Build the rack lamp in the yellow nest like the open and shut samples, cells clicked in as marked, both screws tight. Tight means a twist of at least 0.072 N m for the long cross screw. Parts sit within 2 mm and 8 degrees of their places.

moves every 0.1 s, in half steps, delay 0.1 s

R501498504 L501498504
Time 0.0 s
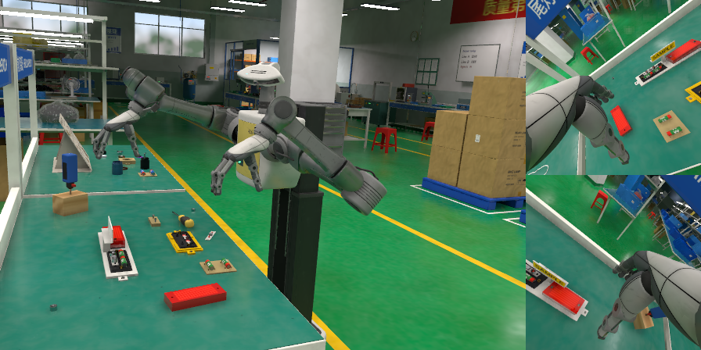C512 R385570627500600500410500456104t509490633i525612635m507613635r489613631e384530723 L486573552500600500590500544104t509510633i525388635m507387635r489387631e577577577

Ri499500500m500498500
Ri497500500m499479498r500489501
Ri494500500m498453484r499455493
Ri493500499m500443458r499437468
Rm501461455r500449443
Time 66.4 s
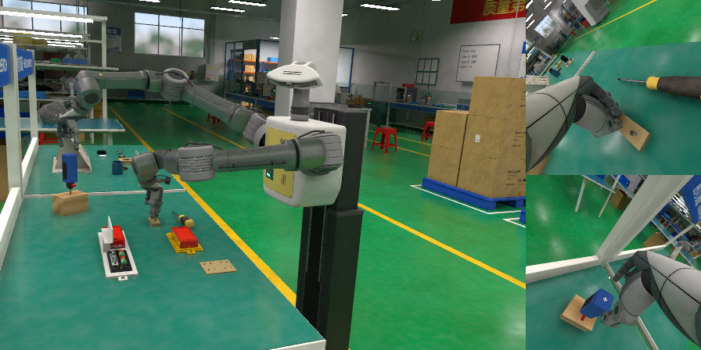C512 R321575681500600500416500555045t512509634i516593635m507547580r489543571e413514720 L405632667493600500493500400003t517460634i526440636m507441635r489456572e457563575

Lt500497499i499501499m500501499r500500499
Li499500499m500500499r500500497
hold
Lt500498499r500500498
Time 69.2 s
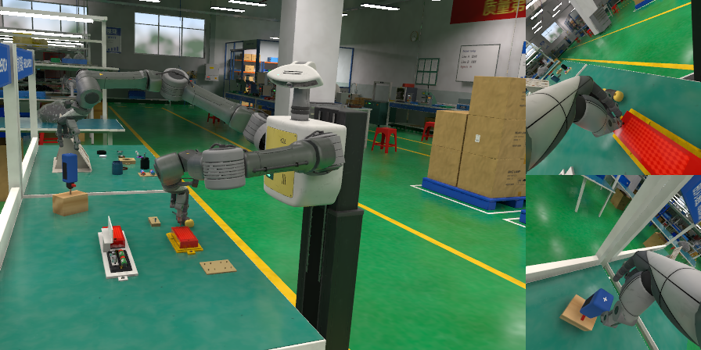C512 R321575681500600500416500555045t512509634i516593635m507547580r489543571e413514720 L436623631499600506493506400001t517459634i525441635m507442635r489456568e480556532

L502512499
L504512499t499498499m500502499r500500499e499506503
L504514499t499498499e496504506
L504512499t499498500i500502500e496506506
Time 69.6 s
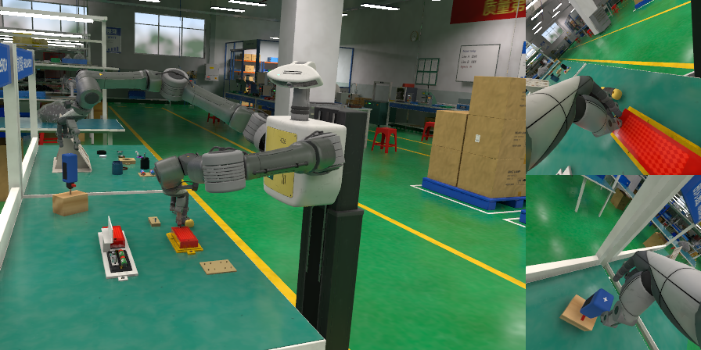C512 R321575681500600500416500555045t512509634i516593635m507547580r489543571e413514721 L436625631498600507493506400001t517459634i525441635m507442635r489456568e480558532

Lt499498500m500501500e500508500
L502498499t499498500
Lt499497499
hold
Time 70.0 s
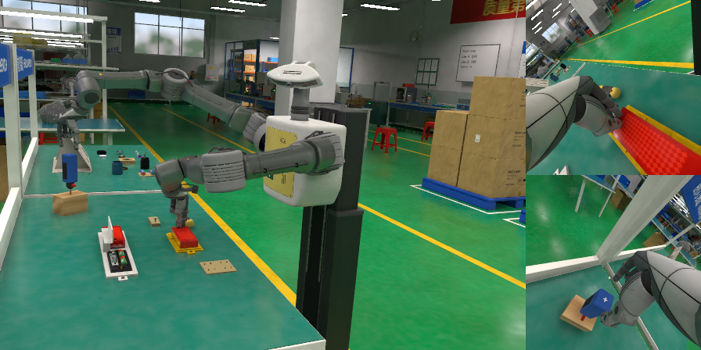C512 R321575681500600500416500555045t512509634i516593635m507547580r489543571e413514720 L436627631498600507493507400001t517459635i526442636m507442635r489456568e480558532

hold
Lt499503500i500495500m500495500r500500501
Lt498510500i500490500m500488500r500500503
Lt498512500i500486500m500486500r500500504
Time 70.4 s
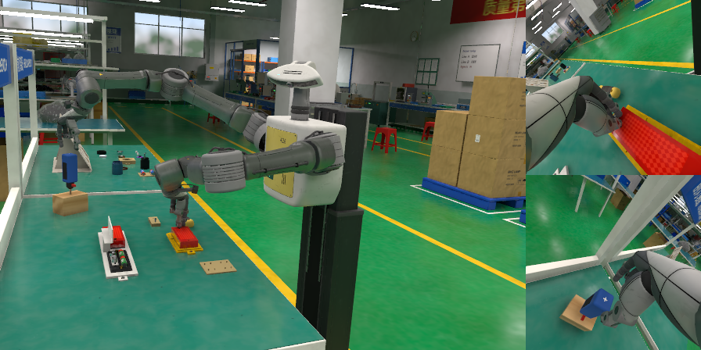C512 R321575681500600500416500555045t512509634i516593635m507547580r489543571e413514721 L436627631498600507493506400002t517459634i526441636m507441635r489456568e480558532

Li500490500
hold
hold
Lt500501500
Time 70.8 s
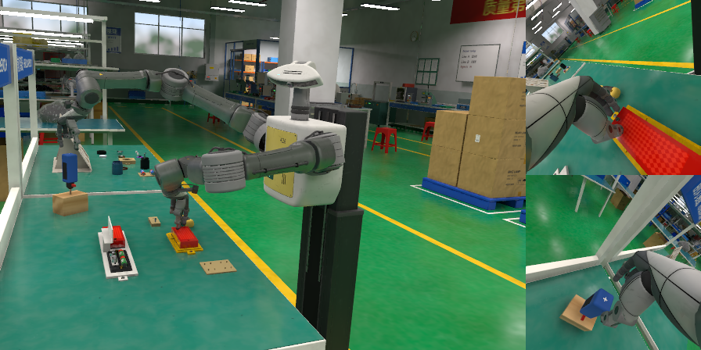C512 R321575681500600500416500555045t512509634i516593635m507547580r489543571e413514721 L436627631498600507493506400027t515471634i526427636m507427635r489456572e480558532

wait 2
L504492499
L504480499
L494472508498500501500t501497500i500504500m500503500
L475472526i500502499m500501499r500500499
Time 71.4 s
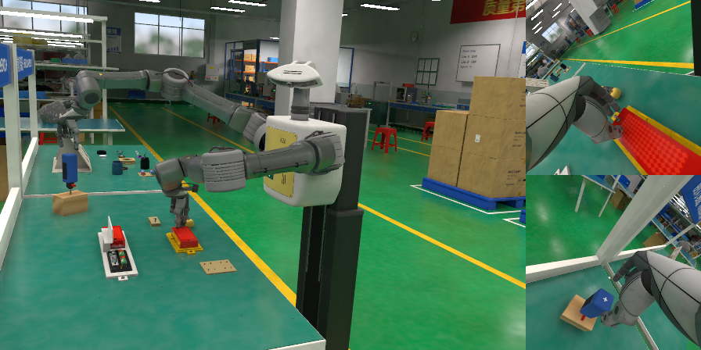C512 R321575681500600500416500555045t512509634i516593635m507547580r489543571e413514721 L436626631498600507493507400028t515471634i526427636m507427635r489456572e480557532

L452480550497500503500t500497499i500502499m500502499r500500498
L430490573496500506500t500499500i500502500m500502500r500501500
L417496585494500506500t500498499i500501500m500501500r499500500e430500604
L414498589494500506500t500499500r500500499e436500609
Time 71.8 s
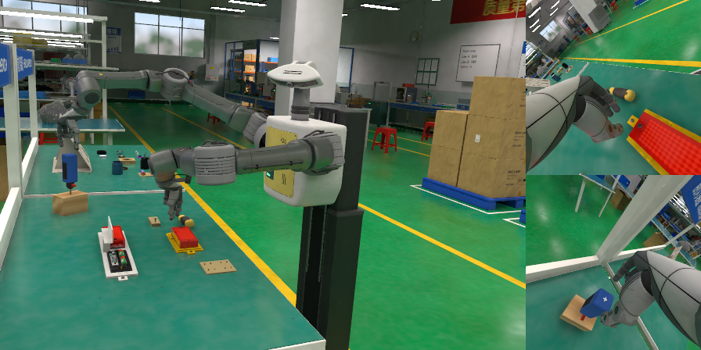C512 R321575681500600500416500555045t512509634i516593635m507547580r489543571e413514721 L426622640497600504493504400022t516468634i526430635m507430635r489457570e472556542

Re495504491 L425502578496500506500t500501500r500500501e450506600
L447512556498498505500r500500501
L471516531t500499500r500500499
L491514510499500504500t500499500r500499497
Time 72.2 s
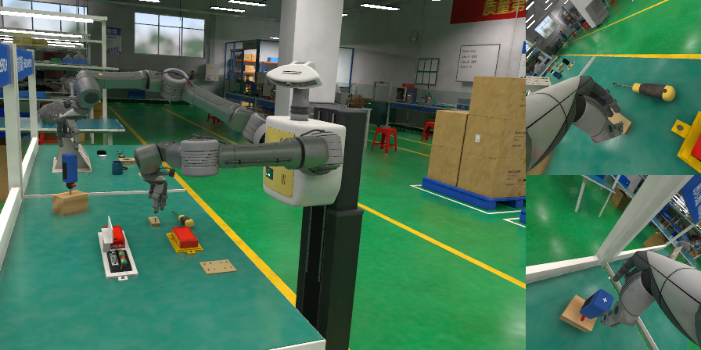C512 R321575682500600500416500555045t512509634i516593635m507547580r489543571e413513720 L411623655495600501493500400021t516468634i526431635m507430635r489457571e461556562

hold
hold
Lr500500499
L503506501i500501501m500501501r500501503
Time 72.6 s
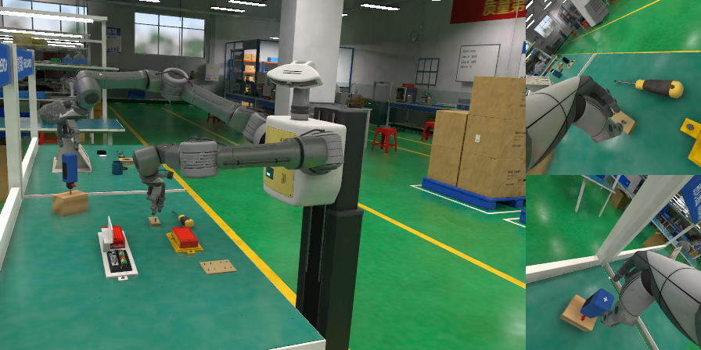C512 R321575681500600500416500555045t512509634i516593635m507547580r489543571e413514720 L409625657493600500493500400020t516467634i526431635m507430635r489456568e460557564

L502520499i500499500m500500501
L504530499t500499500i499500500m500501500r500500501
L504530499t500499501i500502500m500502500r500500501
L504522499t500497501i500504500m500505500
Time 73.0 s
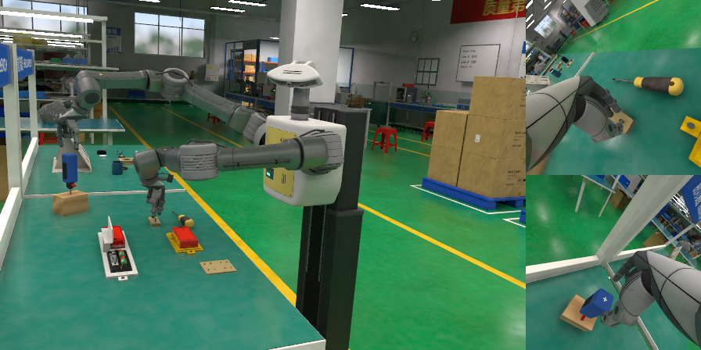C512 R321575681500600500416500555045t512509634i516593635m507547580r489543571e413514720 L409628657493600500493500400020t516467634i525431635m507431635r489457571e460560564

Lt501496500i500505500m500505500
L502502499t501495500i500505500m500505500
Lt501495500i500505500m500505500
Lt501496500i500505500m500505500
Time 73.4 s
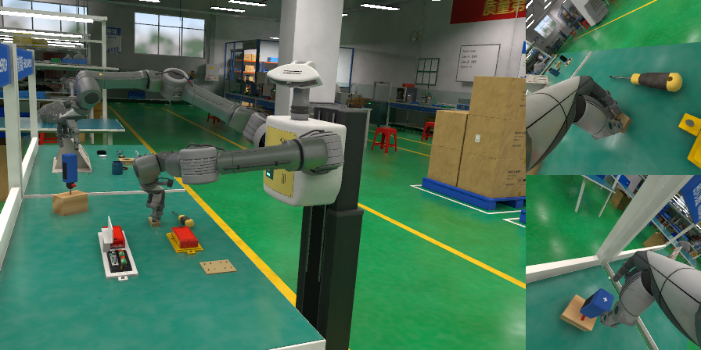C512 R321575681500600500416500555045t512509634i516593635m507547580r489543571e413514720 L409632657493600500493500400011t516463634i525436635m507436635r489457572e461562564

Lt501496500i500505500m500505500
Lt501496500i500505500m500505500
Lt500499500i500501500m500501500
Lt500497499i500501499m500500499r500500498
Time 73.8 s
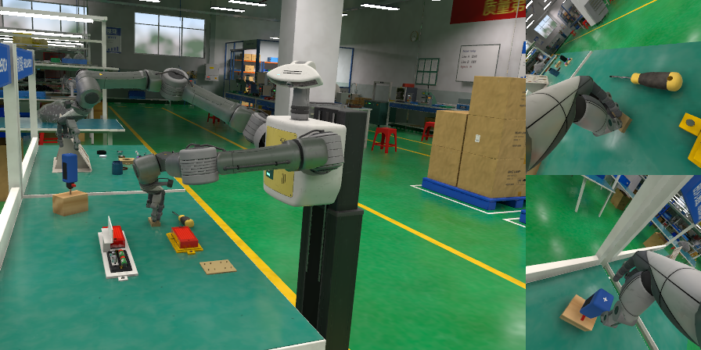C512 R321575681500600500416500555045t512509634i516593635m507547580r489543571e413514720 L409632657493600500493500400001t517459635i526441636m507442636r489457572e461562564

L504498499
Lt501495499i500503499m500503499r500500497
Lr500499498
hold
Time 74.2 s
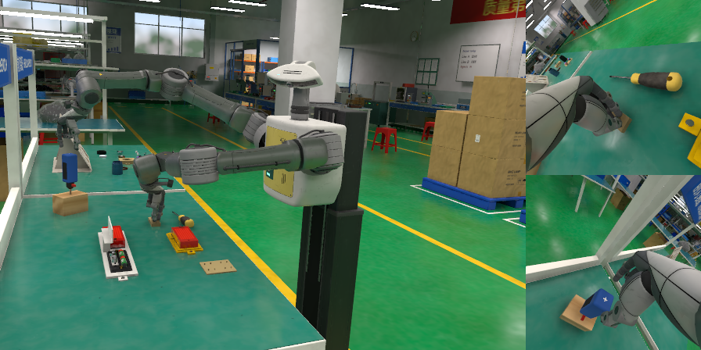C512 R321575681500600500416500555045t512509634i516593635m507547580r489543571e413514720 L409632657493600500493500400000t517458634i526442635m507442635r489457569e461562564

L502496499
L502490499
L504484499
L504474499
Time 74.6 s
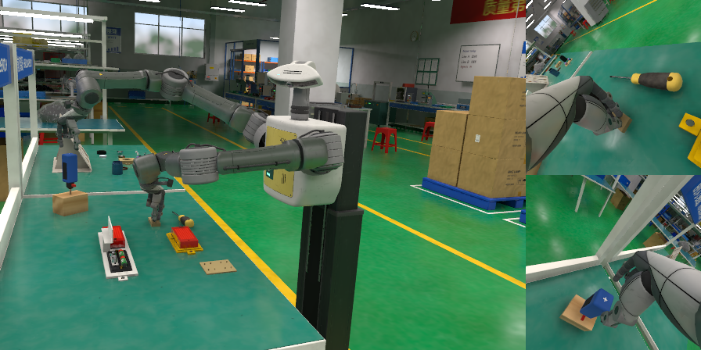C512 R321575681500600500416500555045t512509634i516593635m507547580r489543571e413514720 L409631657493600500493500400000t517458635i526442635m507442636r489456568e461562564

L505462496e501480496
L509446490e504466486
L524446471502500499500e513468464
L547458440503500497500e530478428
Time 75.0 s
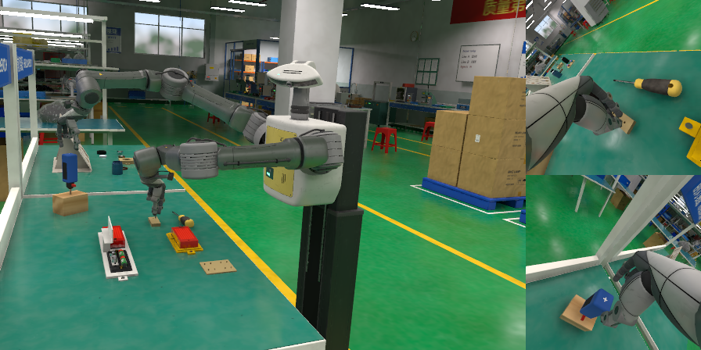C512 R321575681500600500416500555045t512509634i516593635m507547580r489543571e413514720 L410624656493600500493500400000t517458635i526442635m507442636r489456568e461557562

L563476411e546488406
L571490399502500495500e556498398
L573498399502500495500e562502403
L573502399502500495500e569504406
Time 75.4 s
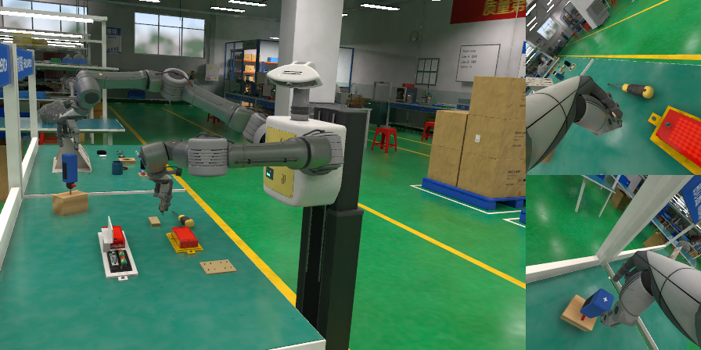C512 R321575681500600500416500555045t512509634i516593635m507547580r489543571e413514720 L420618641494600502493502400000t517458635i526442635m507442636r489456568e470552545

L573500399502500495500e575504411
L573500399502500495500e582504417
L573500399502500493500e584502425
L570502402502500493500e585504433
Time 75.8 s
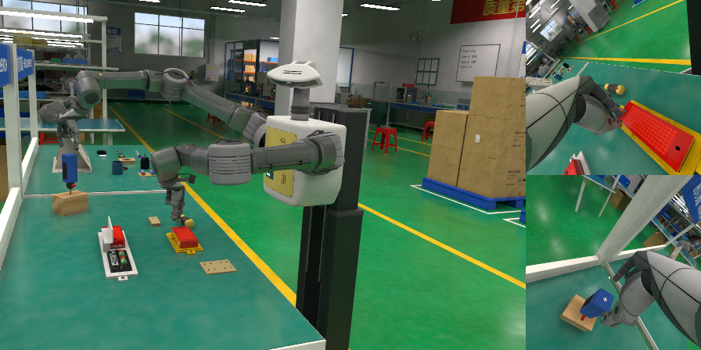C512 R321575681500600500416500555045t512509634i516593635m507547580r489543571e413514721 L435618620496600505493504400000t517458635i526442635m507442636r489456568e486552526

L559508419502500495500e573506448
L541524446
L521528474
L508518491
